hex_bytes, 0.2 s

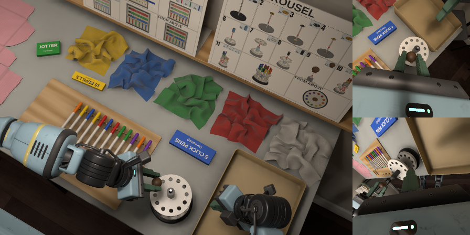R 105 993 197, -46 86 23, 61 50 -62, 0. L -55 969 254, 60 80 6, 10 0 -100, 26. Base. Camera 1163, 0 91 42, 100 0 0

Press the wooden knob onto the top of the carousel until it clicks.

800800800800800800FF28FE8B08E3800800800DC6800800800
